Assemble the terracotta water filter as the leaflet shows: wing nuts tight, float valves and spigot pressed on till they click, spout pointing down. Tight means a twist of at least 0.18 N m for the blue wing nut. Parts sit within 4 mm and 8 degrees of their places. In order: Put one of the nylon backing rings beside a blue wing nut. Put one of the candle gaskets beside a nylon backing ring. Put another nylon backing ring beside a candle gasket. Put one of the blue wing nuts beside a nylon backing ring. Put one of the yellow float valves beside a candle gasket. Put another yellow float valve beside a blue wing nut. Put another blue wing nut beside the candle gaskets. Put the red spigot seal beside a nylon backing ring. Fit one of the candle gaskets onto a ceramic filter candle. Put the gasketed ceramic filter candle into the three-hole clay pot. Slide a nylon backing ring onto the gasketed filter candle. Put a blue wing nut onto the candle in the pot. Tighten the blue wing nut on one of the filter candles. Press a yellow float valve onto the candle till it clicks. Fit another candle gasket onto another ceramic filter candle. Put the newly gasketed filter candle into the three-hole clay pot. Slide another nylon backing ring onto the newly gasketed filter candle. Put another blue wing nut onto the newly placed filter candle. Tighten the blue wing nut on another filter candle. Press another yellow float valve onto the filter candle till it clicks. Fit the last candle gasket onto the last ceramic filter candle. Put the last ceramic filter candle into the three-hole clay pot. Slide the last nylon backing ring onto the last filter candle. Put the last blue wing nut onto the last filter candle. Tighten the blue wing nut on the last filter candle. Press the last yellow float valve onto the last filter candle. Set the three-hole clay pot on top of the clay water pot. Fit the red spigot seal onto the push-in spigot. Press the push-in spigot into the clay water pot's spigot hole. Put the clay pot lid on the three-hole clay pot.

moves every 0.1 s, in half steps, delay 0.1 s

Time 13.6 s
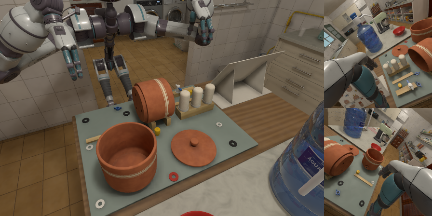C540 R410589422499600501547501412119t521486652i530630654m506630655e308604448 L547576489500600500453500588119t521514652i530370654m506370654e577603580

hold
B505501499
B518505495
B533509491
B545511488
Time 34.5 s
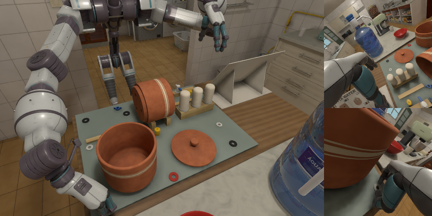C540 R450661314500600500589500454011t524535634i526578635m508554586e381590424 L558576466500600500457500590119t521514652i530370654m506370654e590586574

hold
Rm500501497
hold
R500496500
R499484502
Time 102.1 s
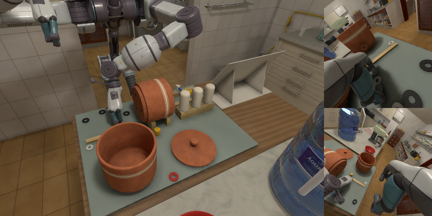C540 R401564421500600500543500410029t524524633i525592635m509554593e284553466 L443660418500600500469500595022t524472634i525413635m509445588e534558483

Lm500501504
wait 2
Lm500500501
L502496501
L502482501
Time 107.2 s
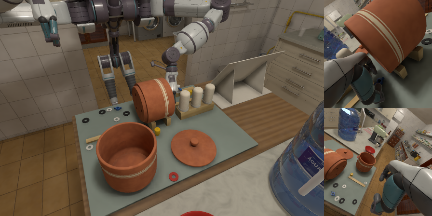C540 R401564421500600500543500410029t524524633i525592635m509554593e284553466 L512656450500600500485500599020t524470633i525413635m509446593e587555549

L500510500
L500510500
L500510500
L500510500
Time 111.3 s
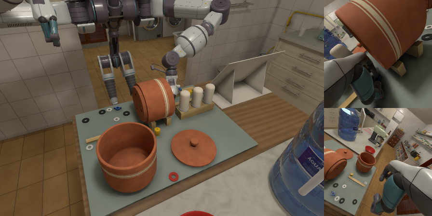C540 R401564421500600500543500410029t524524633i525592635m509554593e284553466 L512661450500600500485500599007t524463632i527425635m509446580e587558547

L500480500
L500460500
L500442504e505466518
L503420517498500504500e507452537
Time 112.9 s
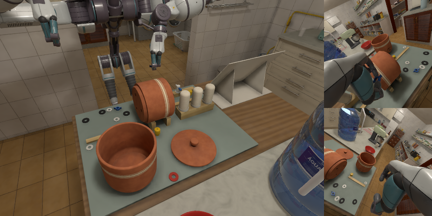C540 R401564421499600500543500410029t524524633i525592635m509554593e285553465 L488606458491600496491503600007t524462633i527425635m509445579e585529556

L401512457500504496500e438480373
L406520451497504496500e432492377
L409530450497504496500e431502383
L415540446499502497500e429510389
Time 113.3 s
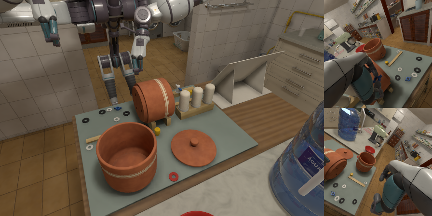C540 R401564421499600500543500410029t524524633i525592635m509554593e285553465 L468609448494600497494503600007t524462633i527425635m509445579e572524530

L420548444500502496500e428518395
L431556441e432532406
L435562440499500497500e433538413
Re500500500 L442568441501500498500e434544420
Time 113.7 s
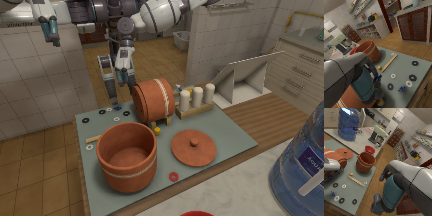C540 R401564421499600500543500410029t524524633i525592635m509554593e285553465 L453619437497600497495502600007t524462633i527425635m509445579e558527508

L445570438501500498500e434544429
Re497498501 L450574438501500498500
L452574437499500497500
L457586442501500498500e440564445
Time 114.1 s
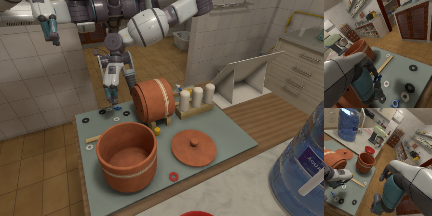C540 R401564421499600500543500410029t524524633i525592635m509554593e284552466 L441634424499600499495501600007t524462633i527425635m509445579e544535493

L462574440499500497500e440548454
L470574455e453552464
L480572473500498500500e472554476
L493560486e485544486
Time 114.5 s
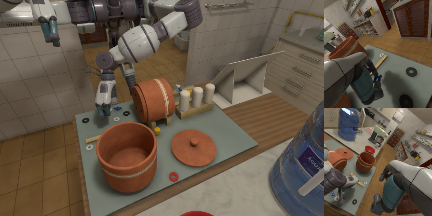C540 R401564421499600500543500410029t524524633i525592635m509554593e284553466 L433650414500600501495499600007t524462633i527425635m509445579e532547482

L501546494
L504524497
hold
L500500500
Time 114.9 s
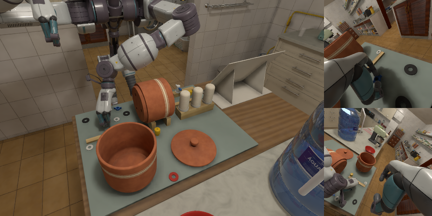C540 R401564421500600500543500410029t524524633i525592635m509554593e284553465 L433658413500600500494500600007t524462633i527425635m509445579e529555480

hold
L500502500
L500506500
L500510500
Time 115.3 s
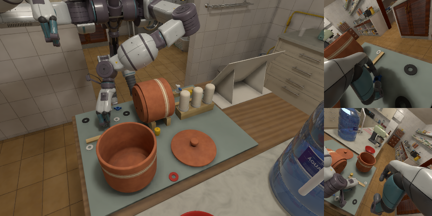C540 R401564421500600500543500410029t524524633i525592635m509554593e284553466 L433658413500600500494500600007t524462633i527425635m509445579e529555480

L500510500
L500510500
L500510500
L500508500
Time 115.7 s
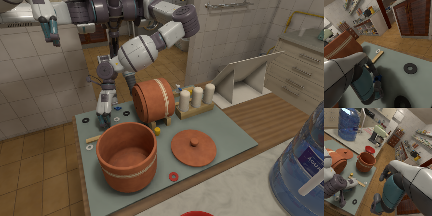C540 R401564421500600500543500410029t524524633i525592635m509554593e284553466 L433660413500600500494500600007t524462633i527425635m509445579e529556480

L501506498
L500506500
L500500500
hold
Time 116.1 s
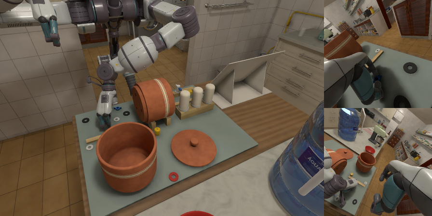C540 R401564421500600500543500410029t524524633i525592635m509554593e284553466 L433661413500600500494500600007t524462633i527425635m509445579e529557480

hold
hold
hold
Lt500494499i501507497m500499500
Lt500495499
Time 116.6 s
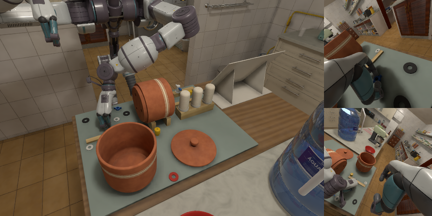C540 R401564421500600500543500410029t524524633i525592635m509554593e284553466 L433660413500600500494500600007t524462633i527425635m509445579e529557480

Lt500497499i500503498
Lt500500499i501500500m500501500
Li500499500m500501500
Lt500501500i500499500
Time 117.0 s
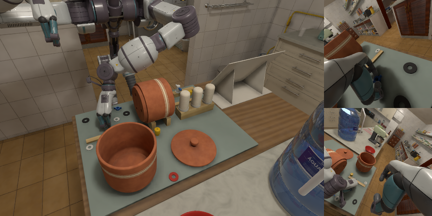C540 R401564421500600500543500410029t524524633i525592635m509554593e284553466 L433660413500600500494500600009t524463633i527424635m509445579e529557480

Li499499500
Lt501502500i500498500
Lt500506500i499494500m500500502
Lt501508501i499491500m500501507
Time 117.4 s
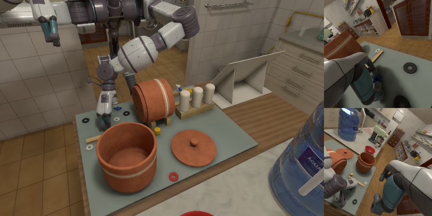C540 R401564421500600500543500410029t524524633i525592635m509554593e284553466 L433660413500600500494500600011t524465633i526422635m509445579e529557480

Lt500504500i499491500m500500507
Lt500499500i499493500m500500508
Lm500500507
Lm500500506
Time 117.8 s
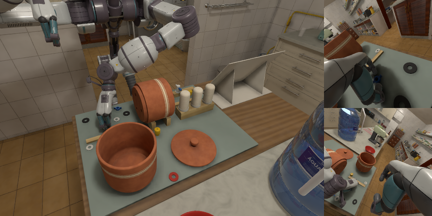C540 R401564421500600500543500410029t524524633i525592635m509554593e284553466 L433660413500600500494500600020t524469633i525413635m509446587e529557480

hold
Li500500501m500500502
L500490500i500501501
L500472500t500502500i500499501
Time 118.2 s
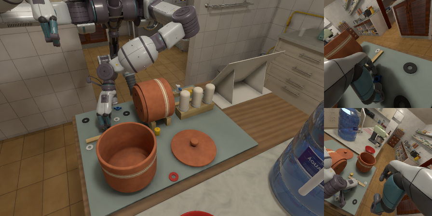C540 R401564421500600500543500410029t524524633i525592635m509554593e284553466 L433660413500600500494500600019t524468633i525412635m509446592e529557480

L504448497500502500500t500505500i500497500
L506428496500506500500i500498499e513450510
L517422484503514499500e520436518
L532428466506526501500e530442525
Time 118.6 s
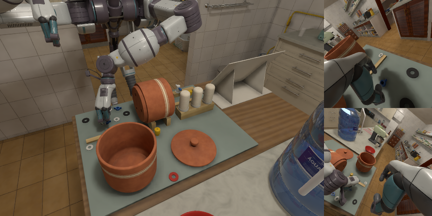C540 R401564421500600500543500410029t524524633i525592635m509554593e284553465 L434649412500600500497500600024t524472633i525410635m509446593e531551482

L545434453508534502500e538448531
L550444451510538502500e535464528
L549438448507538503500e533464529
L548440450507538503500
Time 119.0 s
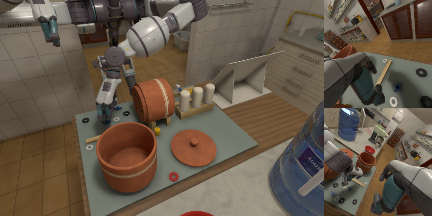C540 R401564421500600500543500410029t524524633i525592635m509554593e284553466 L442636403501600505521495598025t524473633i525410635m509446593e537541487

L549440452507538503500
L549448457507538503500
L553452459506538505500
L556454462505538504500
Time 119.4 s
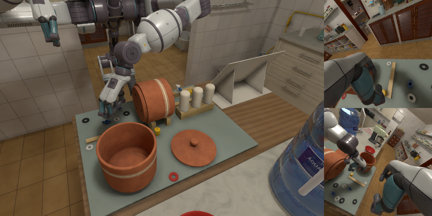C540 R401564421500600500543500410029t524524633i525592635m509554593e284553466 L452624394501600509546491588025t524473633i525410635m509446593e542539491

L557462468505540504500
L559468475505540504500e511542501
L563482484505538504500e512544503
L568494492503538504500e512544503
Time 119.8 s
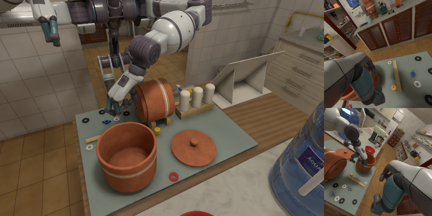C540 R401564421500600500543500410029t524524633i525592635m509554593e284553466 L464617388501599512569491572025t524473633i525410635m509446593e546547492

L573512499502538505500e514550507
L575526505503538508500e514554509
L576544507503538508500e507560503
L574560508503538508500e500562500
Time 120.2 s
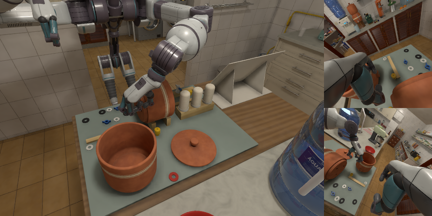C540 R401564421500600500543500410029t524524633i525592635m509554593e284553466 L479620388499599513586494551025t524473633i525410635m509446593e549557493

L567572512505536509500e493562497
L560580518506536507500e487560494
L546580520505532504500e486554493
L531574519504524502500e486544493
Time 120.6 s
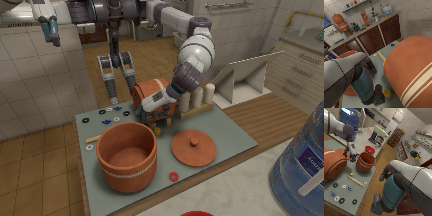C540 R401564421500600500543500410029t524524633i525592635m509554593e284553466 L493634391497599515596499527025t524473633i525410635m509446593e549570494

L516560512504514502500e486532493
L508546506
L504532502501502498500
L500516500
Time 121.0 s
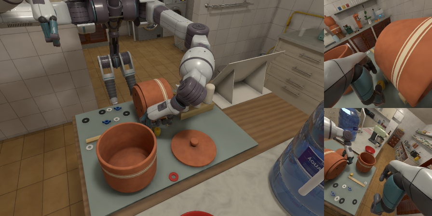C540 R401564421500600500543500410029t524524633i525592635m509554593e284553466 L496646394496598517598500518025t524473633i525410635m509446593e547578493

hold
hold
L500502500
L502516501
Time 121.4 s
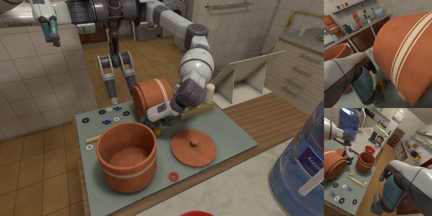C540 R401564421500600500543500410029t524524633i525592635m509554593e284553466 L496647394497599517598500518025t524473633i525410635m509446593e546579492

L505530503
L504538502
L503534499
L500534500
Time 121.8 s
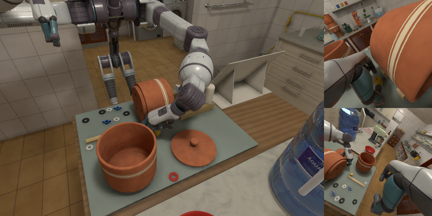C540 R401564421500600500543500410029t524524633i525592635m509554593e284553466 L497653394497598517598500518025t524473633i525410635m509446593e546582493

L502528501e495510497
L500516500e496502498
hold
L500502500
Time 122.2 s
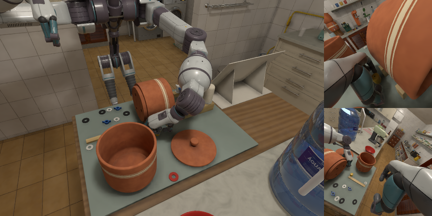C540 R401564421500600500543500410029t524524633i525592635m509554593e284553466 L497657394497598517598500518025t524473633i525410635m509446593e544584492

hold
Lt500499500i500501500
Lt500495500i500504500
hold
Li500504501
Lt500498500i500504501
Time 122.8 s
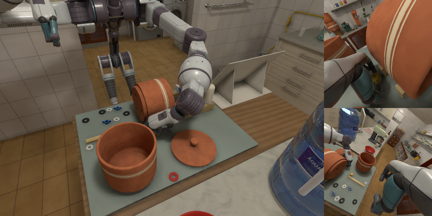C540 R401564421500600500543500410029t524524633i525592635m509554593e284553466 L497658394497598517598500518020t524470633i525413635m509446593e544584492

Li501504500
Lt500498500i501505500
Lt500498500i501505500
Lt500497500i500505500
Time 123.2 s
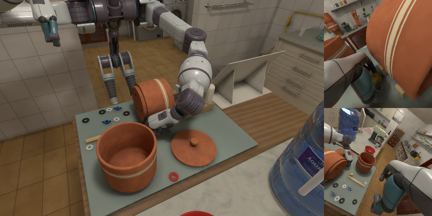C540 R401564421500600500543500410029t524524633i525592635m509554593e284553466 L497658394497599517598500518015t524467633i526418635m509446593e544584492

Lt500497500i500505500
Lt500499499i500503499
Lt501492497i502508496m500500497
Lt502486494i503514493m500501496
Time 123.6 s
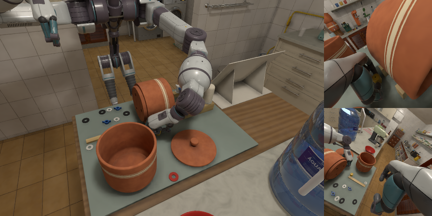C540 R401564421500600500543500410029t524524633i525592635m509554593e284553466 L497658394497599517598500518012t524466633i526422636m509446593e544584492

Lt502484493i503515492
Lt502483494i503517492m500500496
Lm500500496
Lm500500496
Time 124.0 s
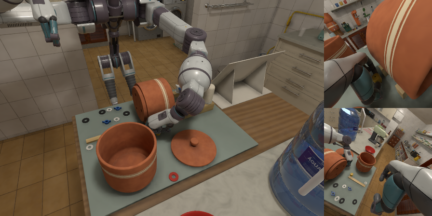C540 R401564421500600500543500410029t524524633i525592635m509554593e284553466 L497658394497599517598500518009t525464633i527422635m509446588e544584492

Lm500500496
hold
L500498500m500500496
L500490500
